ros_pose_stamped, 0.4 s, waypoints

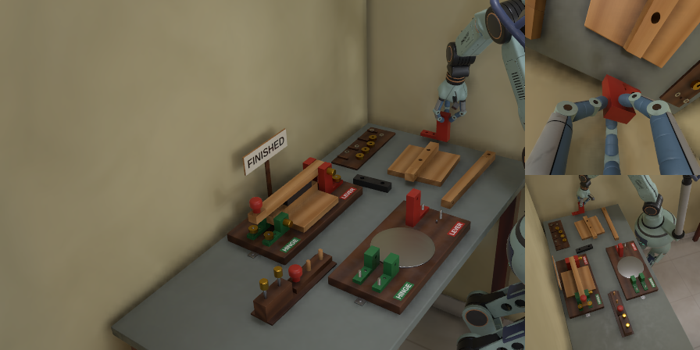R 286 -406 114, 14 -18 -97, 95 -25 19, 19, tips 0 -16 146, 17 9 146, -16 7 146. Base. Camera 45 1612 1150, 36 -77 -52, -92 -37 -9
pose: {position: {x: 0.2864, y: -0.4060, z: 0.1136}, orientation: {x: 0.791, y: 0.601, z: 0.004, w: 0.114}}
gripper: {position: 0.0195}
thumb: {thumb_x: 0.0000, thumb_y: -0.0161, thumb_z: 0.1456}
index: {index_x: 0.0175, index_y: 0.0085, index_z: 0.1463}
middle: {middle_x: -0.0160, middle_y: 0.0075, middle_z: 0.1460}
base: {forward: 0.0000, left: 0.0000, turn_left: 0.000}

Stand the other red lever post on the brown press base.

pose: {position: {x: 0.2895, y: -0.3451, z: 0.1731}, orientation: {x: 0.823, y: 0.557, z: -0.002, w: 0.115}}
gripper: {position: 0.0047}
thumb: {thumb_x: 0.0000, thumb_y: -0.0061, thumb_z: 0.1406}
index: {index_x: -0.0015, index_y: -0.0004, index_z: 0.1364}
middle: {middle_x: 0.0010, middle_y: 0.0015, middle_z: 0.1380}
